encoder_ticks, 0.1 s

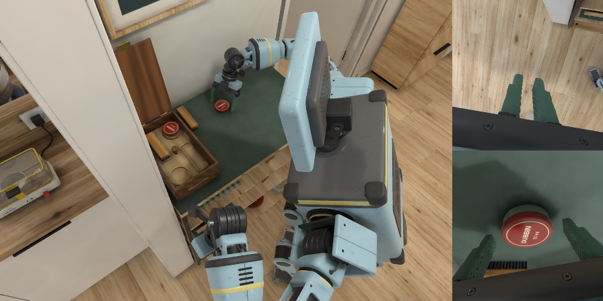R joints 105 68 -77 99 -77 71 -48, 523 -335 872, 12 42 -90, -96 26 -1, 93. L joints 147 73 -89 136 96 -105 22, 386 338 1040, 28 18 -94, -59 -75 -32, 16. Torso joints 367. Base. Camera 270 528 1918, 14 -51 -85, -96 -27 0
3241,2827,1168,3177,1171,2858,1503,93,3723,2875,1039,3596,3140,851,2303,16,367,0,0,2048

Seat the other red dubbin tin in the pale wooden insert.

3235,2823,1166,3177,1166,2850,1505,93,3723,2875,1039,3596,3140,851,2303,16,367,0,0,2048
